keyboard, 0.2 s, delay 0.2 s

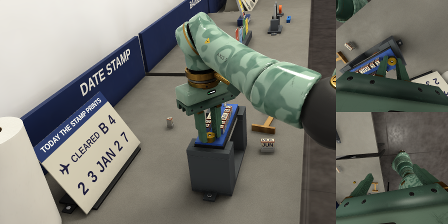R 551 172 1124, 1 100 0, 98 -1 -21, 110. L 34 389 613, 0 100 0, -90 0 -44, 23. Base. Camera 535, -7 47 88, 99 14 0

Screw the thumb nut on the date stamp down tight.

L> s1 e3 x10
